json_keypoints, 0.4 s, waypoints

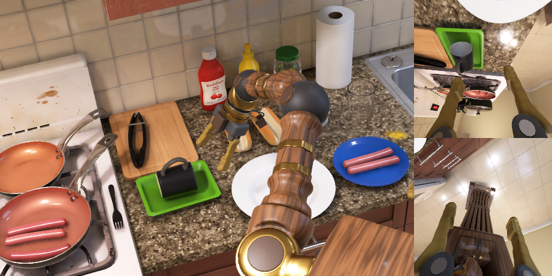R 364 33 329, 0 0 -100, 0 -100 0, 100. L 451 593 181, -32 38 -87, -47 -86 -20, 80. Camera -622 -101 1291, 64 42 -64, 48 -87 -9
{"right": {"points": [363.9, 33.5, 449.0, 363.9, 93.2, 328.9, 363.9, -26.8, 329.2]}, "left": {"points": [488.5, 548.1, 285.1, 427.2, 550.6, 170.6, 474.2, 636.1, 190.6]}}

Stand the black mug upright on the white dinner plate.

{"right": {"points": [363.7, 33.4, 449.0, 363.7, 93.1, 328.9, 363.7, -26.9, 329.2]}, "left": {"points": [507.7, 581.4, 225.6, 429.3, 619.7, 129.4, 498.8, 687.7, 151.4]}}
